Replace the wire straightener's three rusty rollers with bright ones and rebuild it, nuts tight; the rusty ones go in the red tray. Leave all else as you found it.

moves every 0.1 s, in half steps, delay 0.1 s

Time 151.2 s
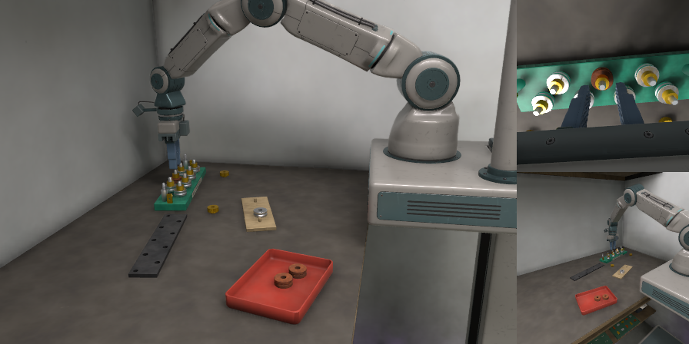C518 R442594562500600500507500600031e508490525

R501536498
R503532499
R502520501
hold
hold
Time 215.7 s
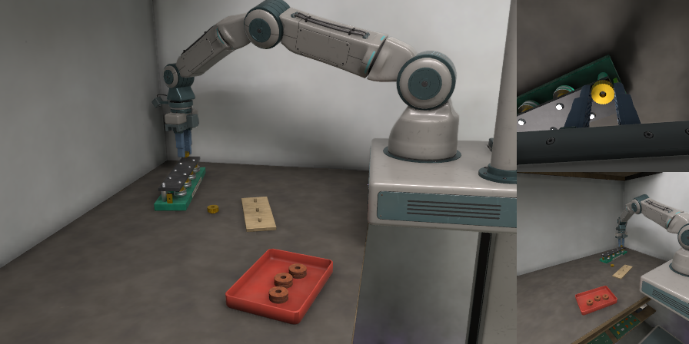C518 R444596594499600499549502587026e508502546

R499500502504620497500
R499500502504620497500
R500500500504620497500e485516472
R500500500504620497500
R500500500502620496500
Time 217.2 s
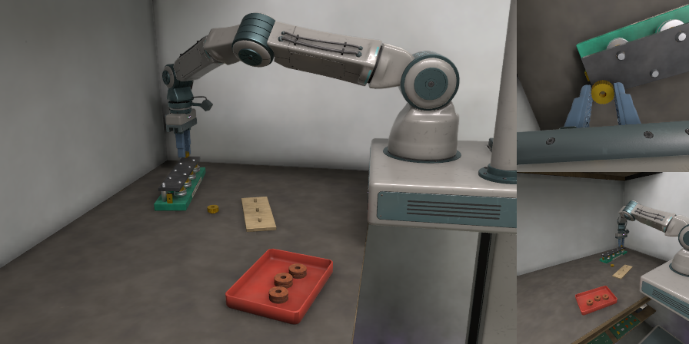C518 R444596595500600500470500405026e501511533

R501500498498500499512
hold
R502500501
hold
R502500501500492500500
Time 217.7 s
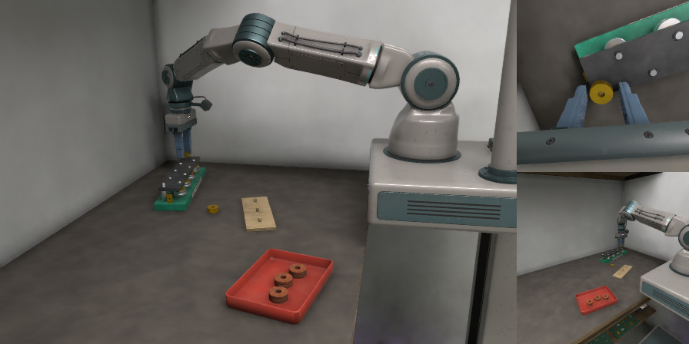C518 R443596594500600500469500405038e501511533

R500500500500454500500
R500500500500410500500
R500500500500386500500
R500498500498380499500
R500498500498380499500
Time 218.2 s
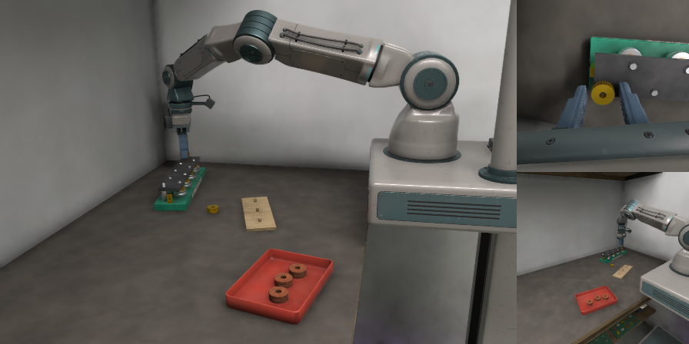C518 R444596595500600500520500402038e502509535

R502500501500380500500e504490511
R500500500500380500500
R498498499500380500500
R499500502500382500500
R500500500498382499500
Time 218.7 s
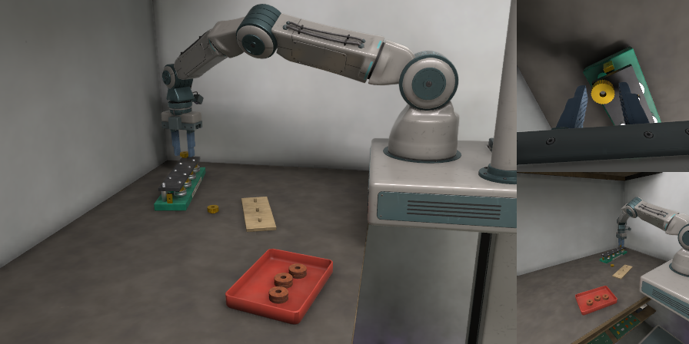C518 R444596594500600500595500468038e504506539

R501500498499380497500
R500498500501380498500
R502500501500380500500
R500500500498380499500
R500500500498380499500
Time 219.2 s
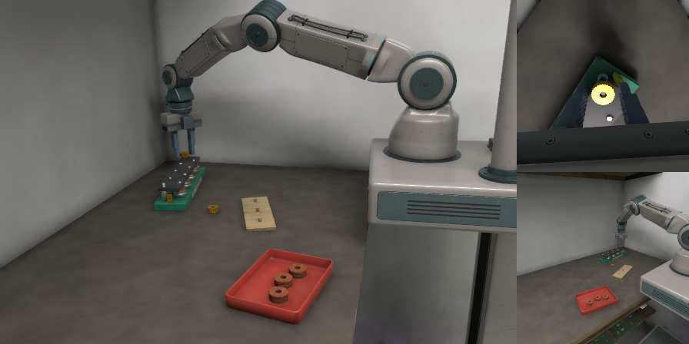C518 R444596594500600500575500566038e507503543

R500500500500380500500
R500498500500382500500e509494513
R500500500500382500500
R500500500499380497500
R500500500498380499500
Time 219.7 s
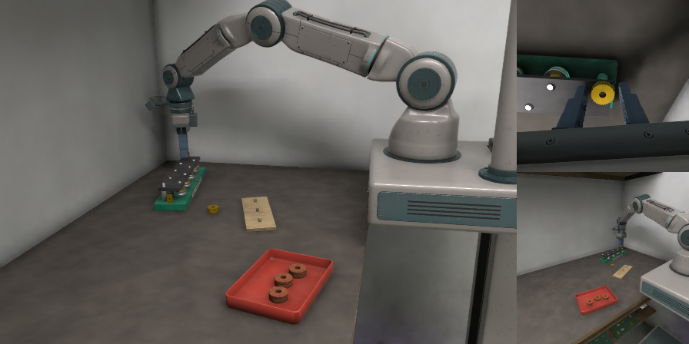C518 R444596595500600500481500598038e510502548

R500500500500380500500
R500500500500380500500
R500498500500380500500
R500498500498382499500
R500500500500382500500
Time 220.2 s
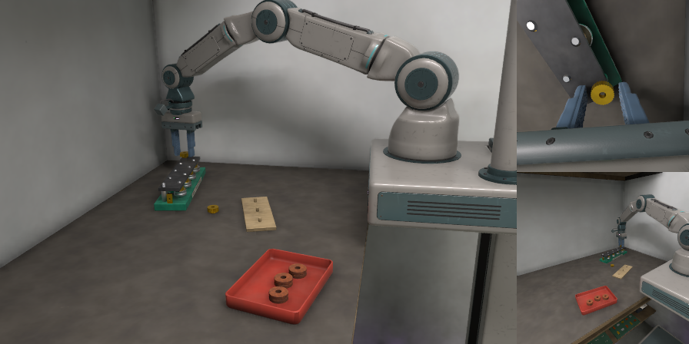C518 R444596594500600500405500532038e513501554

R500500500500380500500
R500500500500380500500
R500500500500388500500
R500500500500428500500
R500500500500470500500
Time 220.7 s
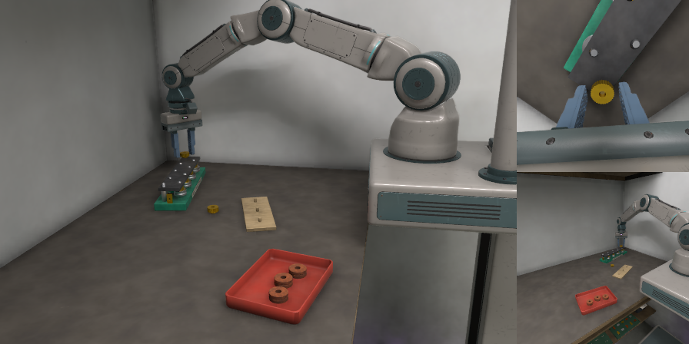C518 R444596595500600500424500436038e517501560

hold
R500500500500500500462
hold
hold
hold
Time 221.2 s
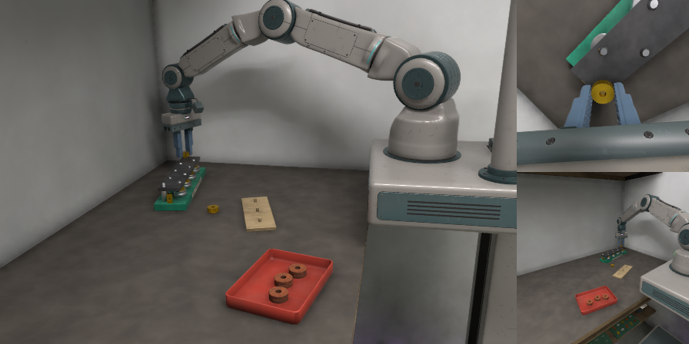C518 R444596595500600500433500426026e517502561

R501500498500508500500
R501500498500546500500e490496484
R501500498500590500500
R501500498500616500500
R501500498500620500500
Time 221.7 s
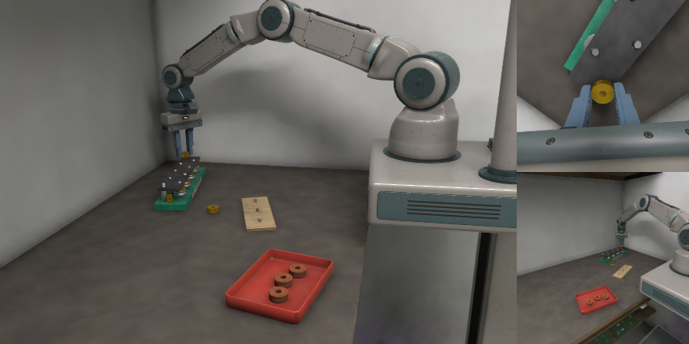C518 R444596595500600500414500449026e516501558

R501500498500620500500
R501500498502620501500
R499500497502620501500
R498500499502620501500
R498500499502620501500
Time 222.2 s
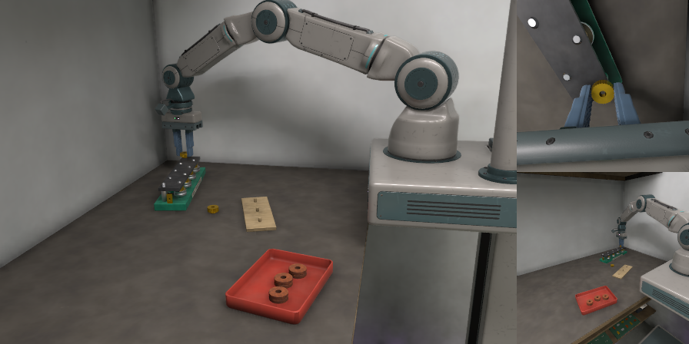C518 R444596595500600499413501549026e513501553

R498500499502620501500
R498500499502620501500
R498500499504620502500
R497500501504618500500
R497500501503618499500e485510468
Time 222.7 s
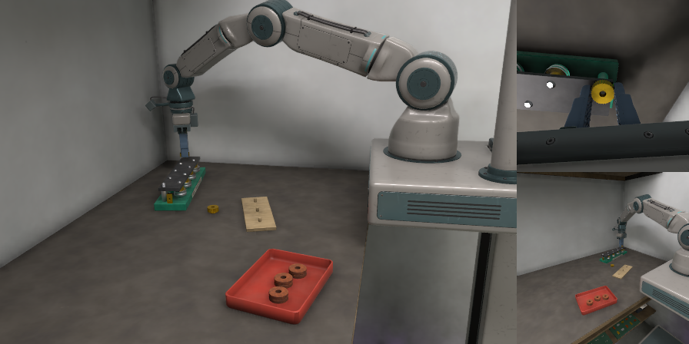C518 R444596594500600499499501600026e510502548

R497500501504620500500
R497500501504620500500
R497500501503620499500
R499500502503620499500
R499500502504620497500
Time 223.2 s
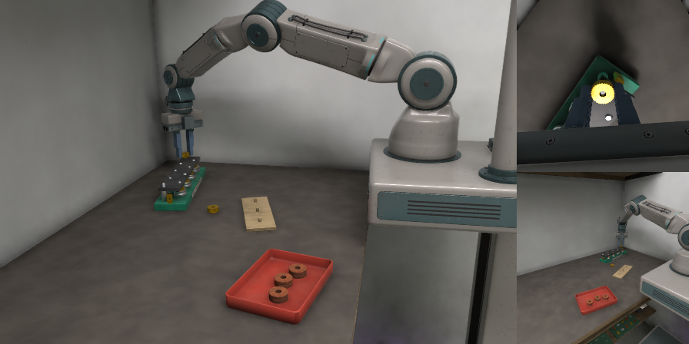C518 R444596594499600499586501551026e507504543

R499500502504620497500
R499500502504620497500
R499500502502620496500
R500500500501620498500
R502500501501618498500
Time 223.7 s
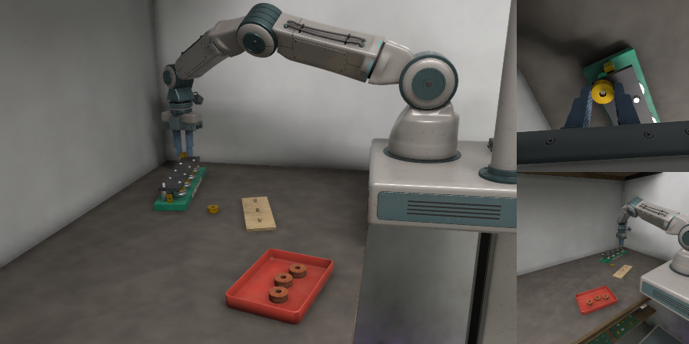C518 R444596594499600500587501451026e504506538

R502500501501618498500e489520481
R502500501501620498500
R502500501501622498500
R502500501500616500500
R503500499500578500500
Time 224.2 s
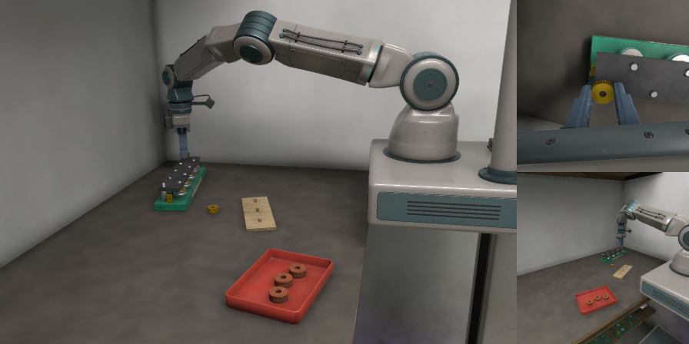C518 R443596595500600500503500400026e502510534

R501500498500538500500
hold
hold
R501500498500508500514
hold
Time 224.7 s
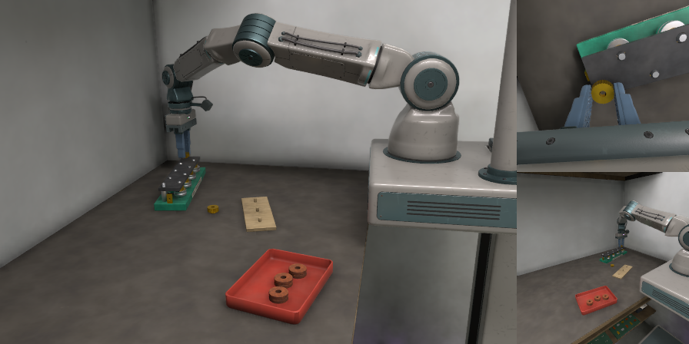C518 R443596595500600500472500404026e501511534

hold
hold
hold
hold
R502486501
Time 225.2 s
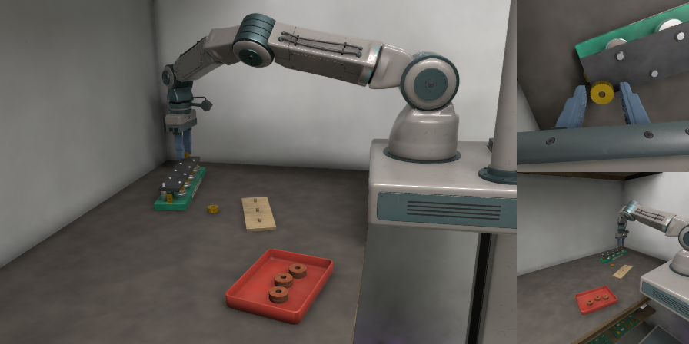C518 R444596594500600500469500405040e501511534

R503470499500494500500
R506456483500462500500
R515454463500424500500
R525466434500398500500e513426439
R532480415500390500500
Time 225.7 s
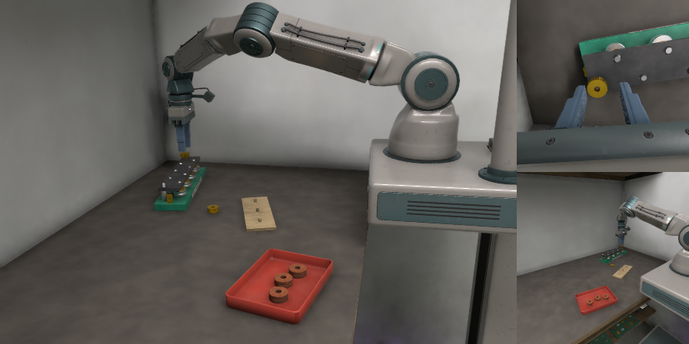C518 R445589591500600500494500400040e503504530

R536494402499388497500
R540498399499388497500
R540500399501386498500
R540500399500386500500
R538500398498388499500
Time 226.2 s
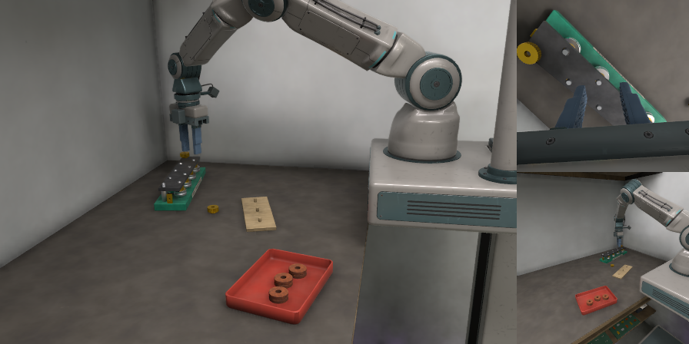C518 R454587567500600501579500439040e509484514

R538500398499388497500
R538500398499388497500
R539500397498388499500
R539500401498388499500
R538504403500388500500
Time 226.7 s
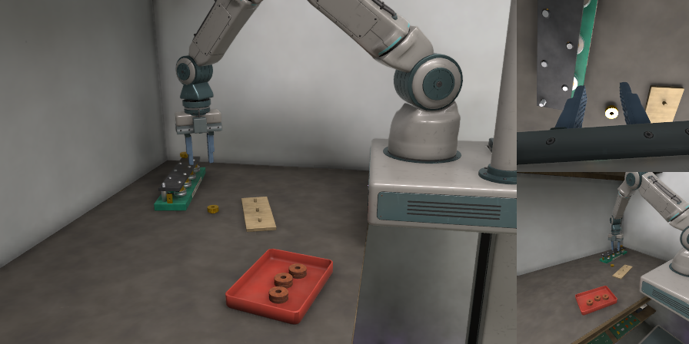C518 R464587541500600500595500533040e520469508

R532518415500388500500
R526534432499390497500
R516558459499392497500
R510574476500398500500
R504568488500420500500
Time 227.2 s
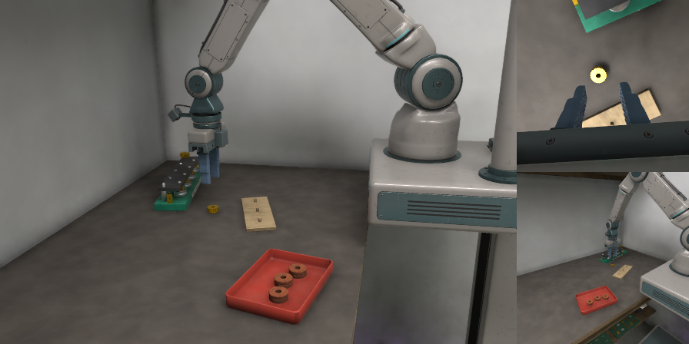C518 R471593522500600500526500597040e524465508

R502548496500446500500
R500524500500472500500
hold
hold
hold
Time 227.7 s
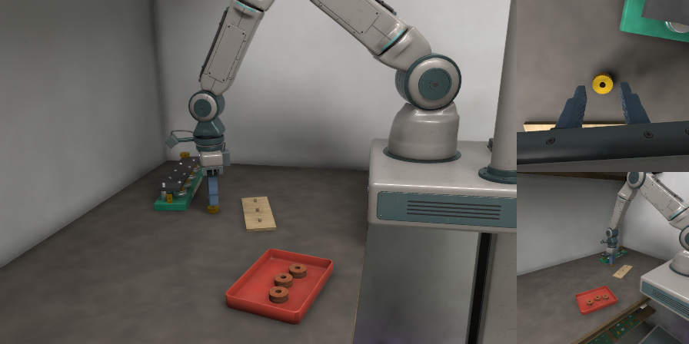C518 R472604521500600500483500598040e519471513

R499512502
R500524500
R500530500
R498526499e486518497
R500516500e490512497
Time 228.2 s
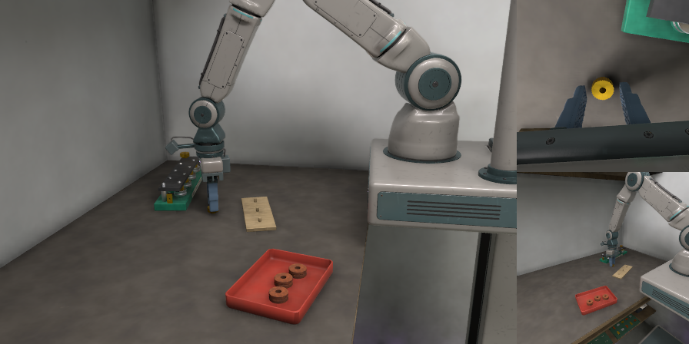C518 R471608521500600500483500599040e517473513

Re495506497
hold
R499500502500500500460
hold
R500500500
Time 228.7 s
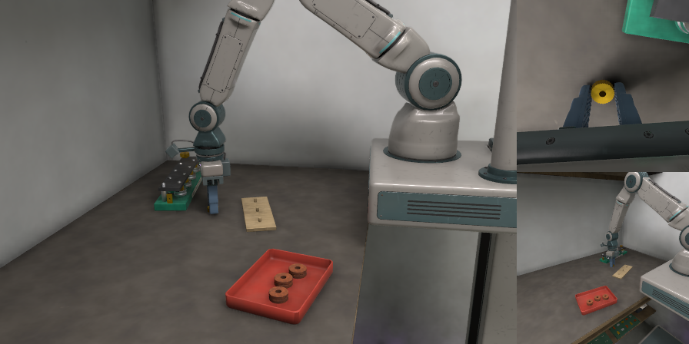C518 R471610521500600500483500599026e515475513

hold
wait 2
R500488500500484500500
R500472500498464499500
R499448502498434499500
R499430502500410500500
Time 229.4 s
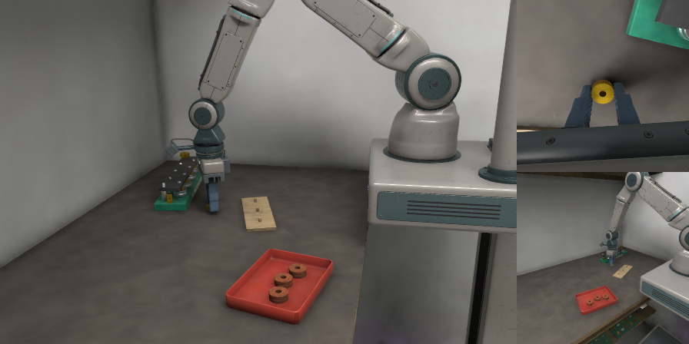C518 R471607521500600500472500596026e517473514

R495424502500394500500
R487430504500390500500
R470446511500388500500
R452462516500388500500e503508542
R436482519501388498500
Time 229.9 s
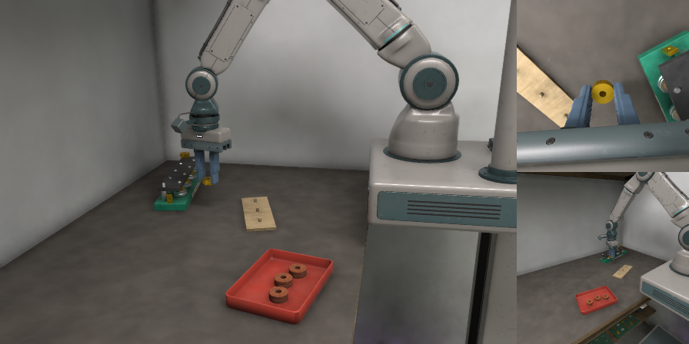C518 R468591522500600500408500539026e526465524

R424494522501388498500
R418500525500388500500
R419502526500388500500
R426506523500390500500
R435510518500396500500
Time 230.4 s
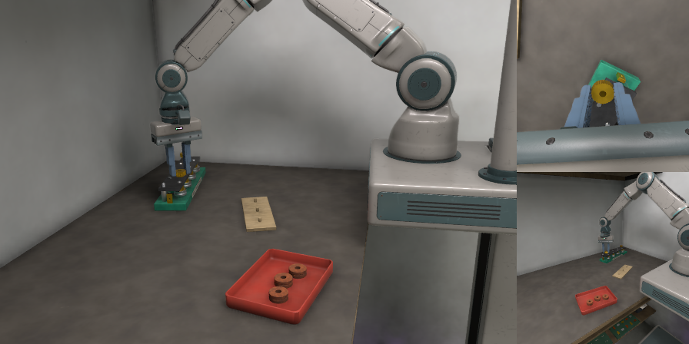C518 R450588528501600500417501445026e520476537

R455516513500418500500
R476518508499444502500
R492512503499472502500
hold
hold
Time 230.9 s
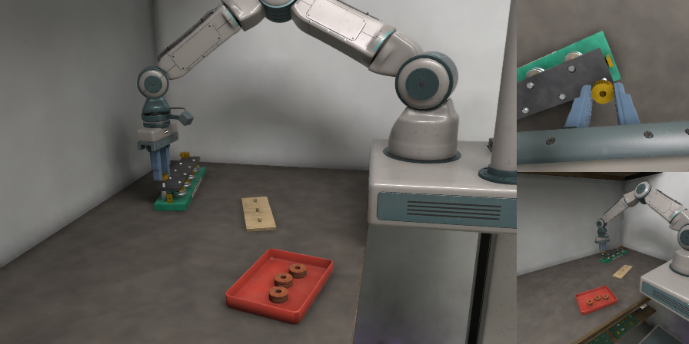C518 R440592531500600500465500406026e515487543

hold
hold
R504504497
R505508494
R503510495
R501510498
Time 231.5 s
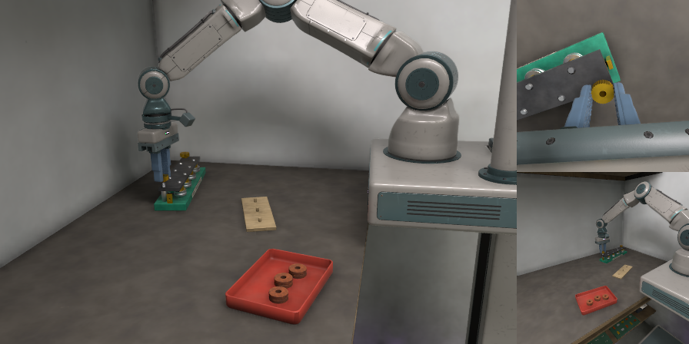C518 R441592530500600500465500406026e515487543

R500512500
R500510500
R500506500
hold
hold
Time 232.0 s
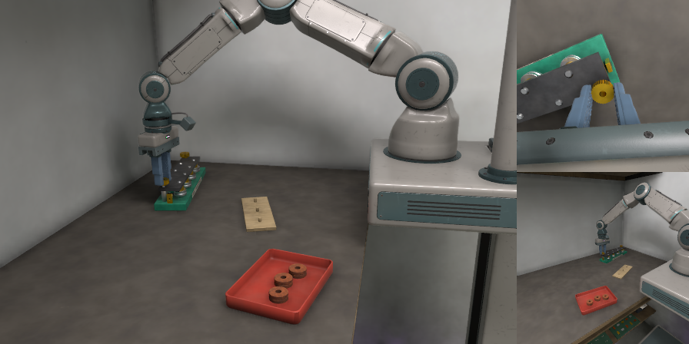C518 R441594530500600499465499406026e514488543

R500504500501546498500
R500504500500592500500
R500504500500618500500
R501504498500620500500
R501504498500622500500
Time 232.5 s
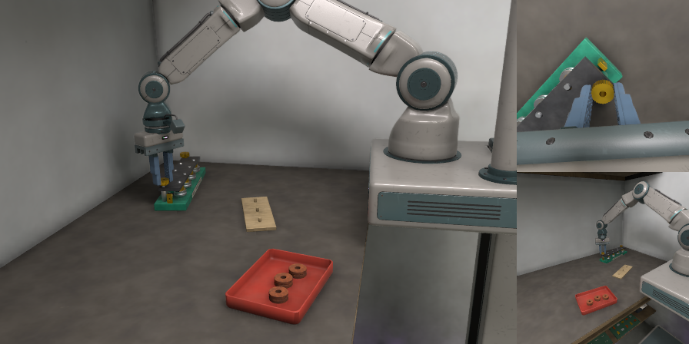C518 R441594530500600500424500435026e513487539

R501504498500622500500
R501504498500622500500
R499504497500620500500
R499504497500620500500
R499504497500622500500
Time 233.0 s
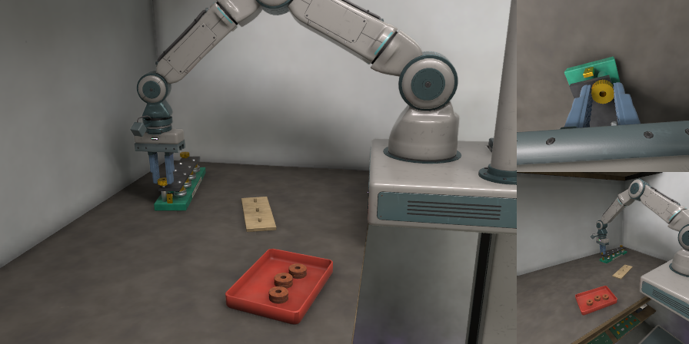C518 R441595530500600500406500533026e512484529

R498504499502622501500
R498504499502620501500
R498504499501620503500
R498504499502622501500
R498504499502622501500
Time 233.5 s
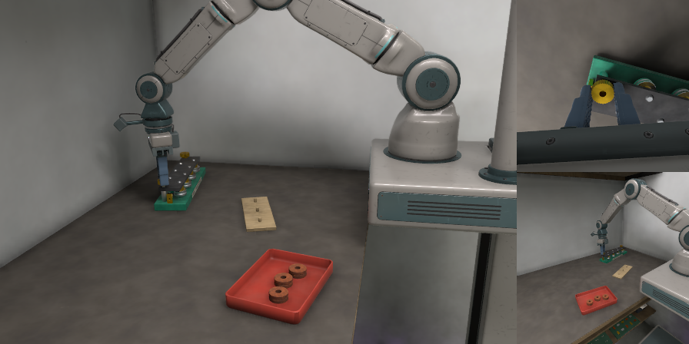C518 R441595530500600499481501598026e510483520

R498504499502622501500
R498504499502620501500
R498504499502620501500
R498504499502622501500e492512449
R500504500502622501500
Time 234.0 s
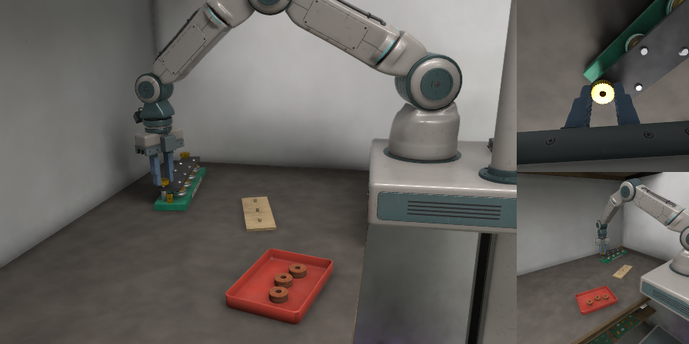C518 R441595530500600499575501566026e509484510

R500504500502622501500
R500504500503620499500
R500504500503620499500
R500504500503622499500
R500504500503622499500
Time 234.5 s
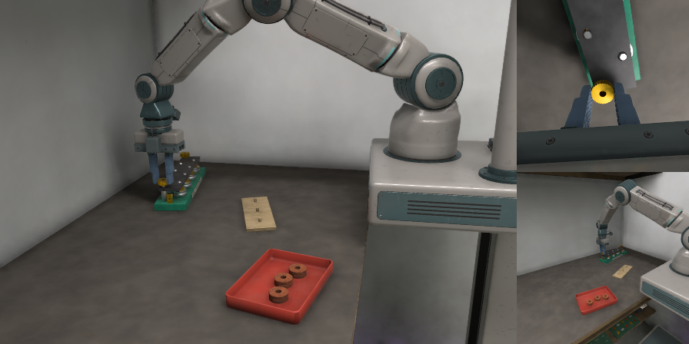C518 R440595530500600499595500468026e508488500

R502504501503622499500
R502504501501620498500
R503504499501614498500
R503504499501574498500
R503504499501532498500
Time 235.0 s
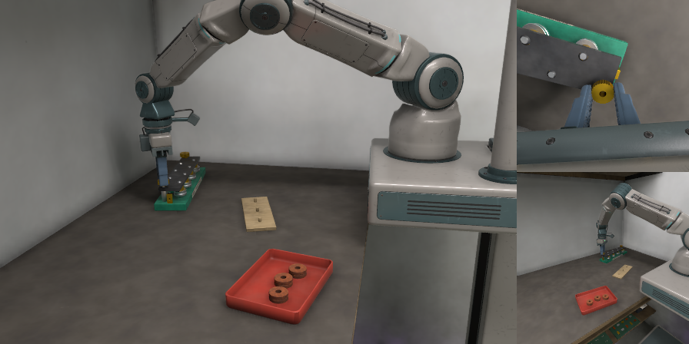C518 R440595530500600500521500402026e506492492

hold
hold
R503502499501500498513
R503500499501492498500
R502500501501454498500
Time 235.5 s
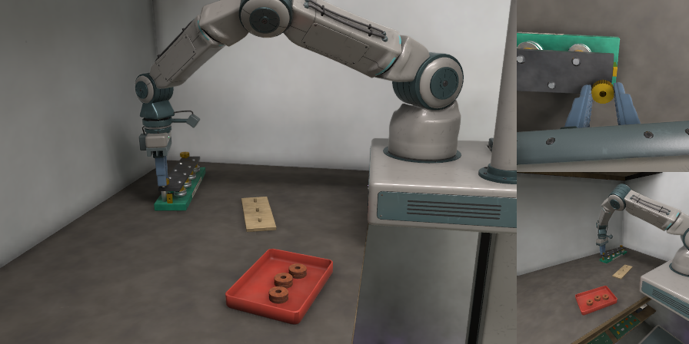C518 R440595530500600500507500400032e506493491

R499498502500412500500
R499498502500386500500
R500500500500380500500e504482527
R501500498500380500500
R500500500501380498500
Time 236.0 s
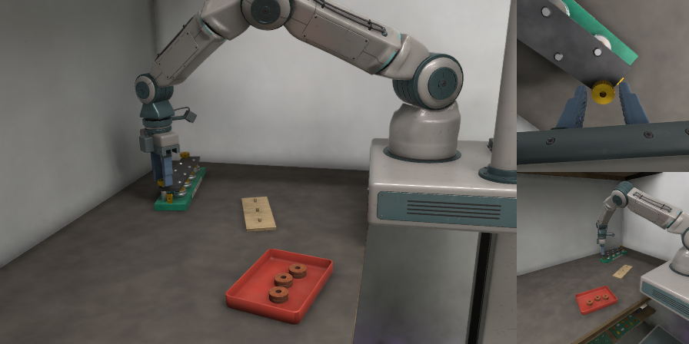C518 R440595530500600500571500430039e507489496

R500498500499380497500
R500498500498380499500
R500500500498382499500
R502500501500382500500
R500500500500380500500
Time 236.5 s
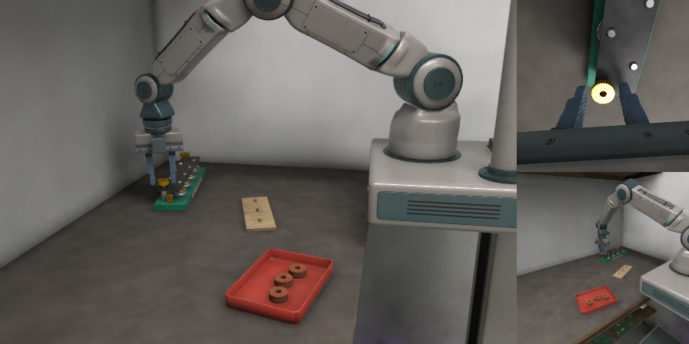C518 R441595530500600500597500526039e508485505

R500500500500380500500
R500498500500380500500
R500500500501382498500
R500500500501382498500
R500500500499380497500
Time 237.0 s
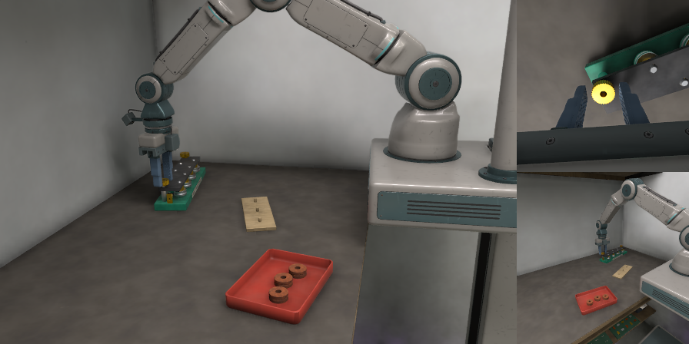C518 R441595530500600500526500597039e510483515

R502500501498380499500
R502500501500382500500
R500500500500382500500
R498500499500380500500
R500500500500380500500
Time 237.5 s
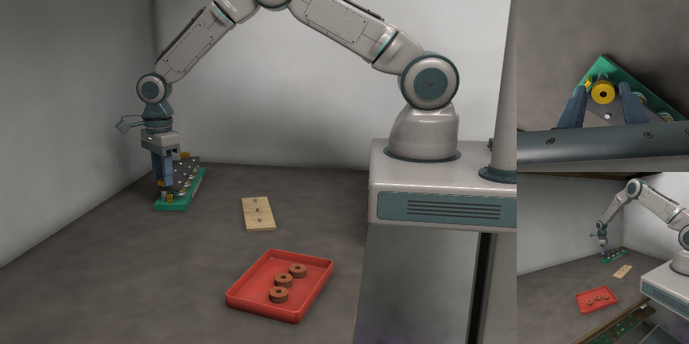C518 R441595530500600500429500571039e511483525

R502500501501380498500e504506531
R500500500501382498500
R500500500499382497500
R499500502498380499500
R500500500500380500500
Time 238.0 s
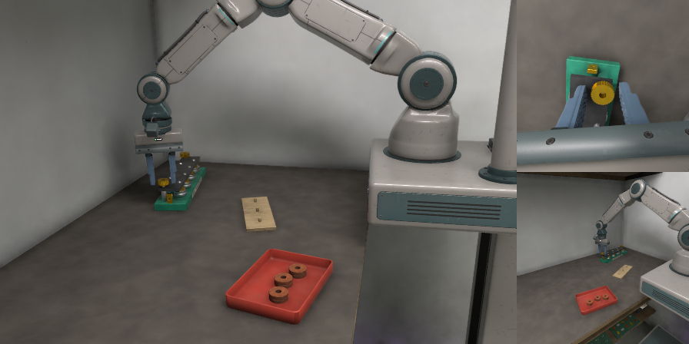C518 R441595530501600500403501474039e512485534

R500502500500380500500
R501500498500388500500
R499498502500428500500
hold
R500500500500496500500
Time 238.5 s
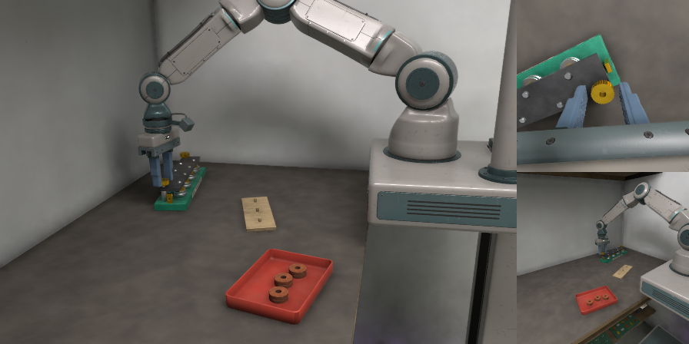C518 R441595530500600500463500407039e514488543

R500500500500500500462
hold
R500500500
hold
R500500500500508500500
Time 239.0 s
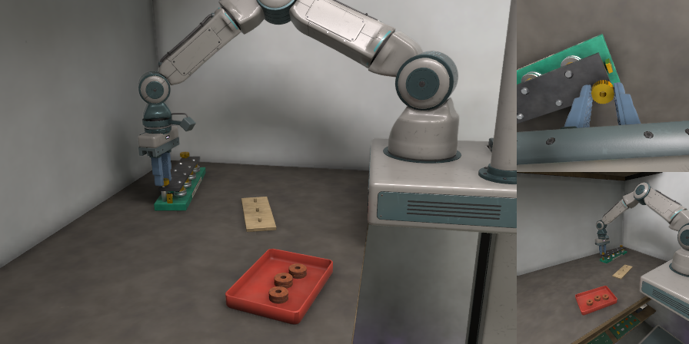C518 R441595530500600500465500406026e514488543

R500500500500546500500
R500500500500590500500
R500500500499614502500
R500500500499618502500
R500500500499620502500
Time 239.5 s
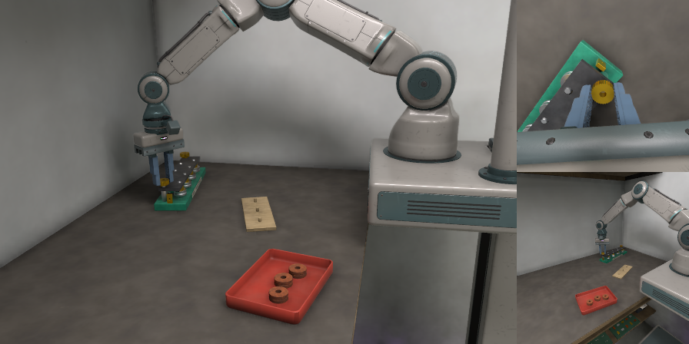C518 R441595530500600500418500443026e513487538

R501500498499620502500
R500500500501620503500
R500500500501620503500
R500500500501620503500
R500500500501618503500
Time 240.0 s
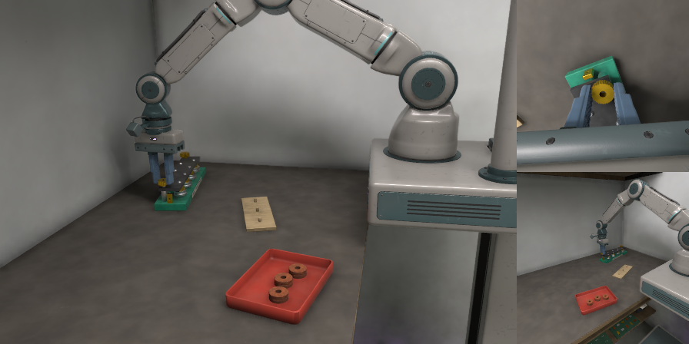C518 R441595530501600499410501544026e512484529

R500502500501618503500
R500502500502620501500
R500502500504620502500
R500502500504620502500
R500502500504618502500e495502448
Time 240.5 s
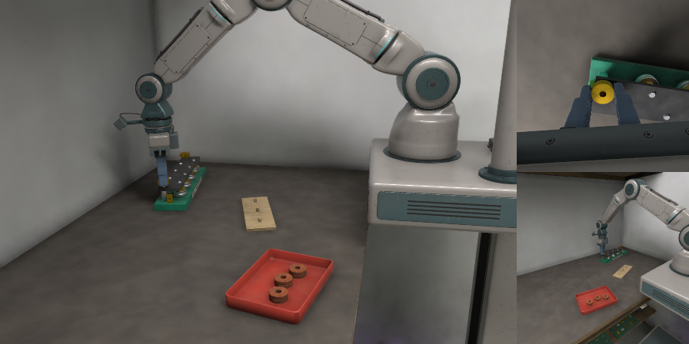C518 R441595530500600499493501600026e510483520

R500502500504618502500
R500502500503618499500
R500502500503620499500
R500502500503620499500
R500502500503620499500
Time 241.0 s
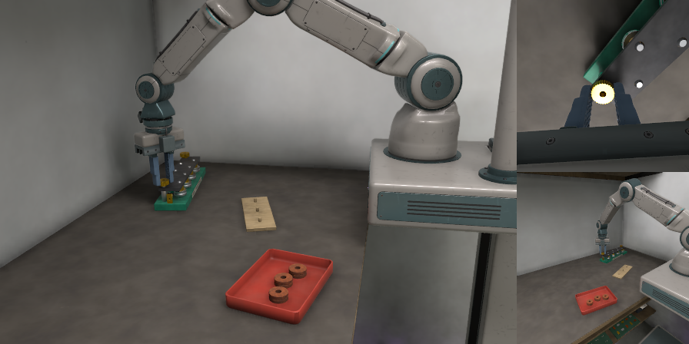C518 R441595530499600499583501556026e509484510

R500502500503620499500
R500502500503620499500
R500502500501618498500
R500502500501618498500
R502502501501620498500
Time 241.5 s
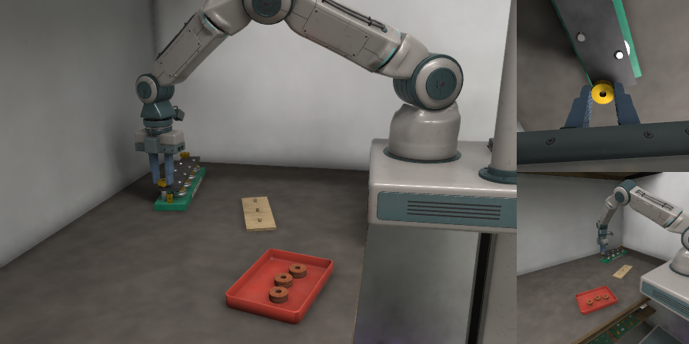C518 R440595530499600500590501457026e508487500

R502502501501620498500
R502502501501620498500
R501502498501612498500
R501502498500574500500
hold
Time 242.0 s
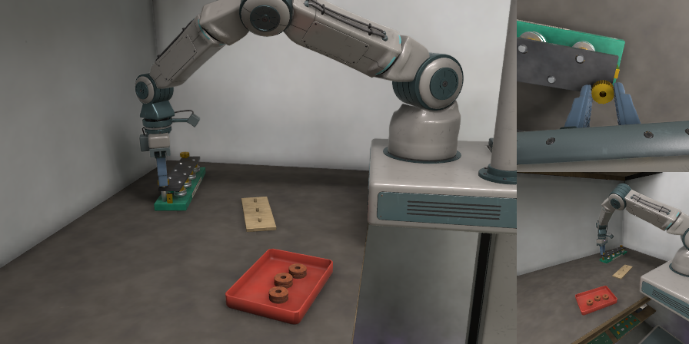C518 R440595530500600500512500401026e507492491

hold
hold
R500500500498500499513
R500500500498492499500
R501500503500454500500e501494507
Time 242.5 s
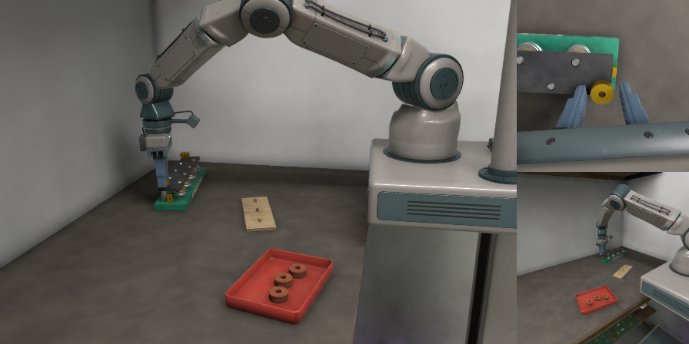C518 R440595530500600500507500400039e506493491

R502498501500410500500
R502498501501386498500
R500500500500380500500
R499500502500380500500
R500500500500380500500
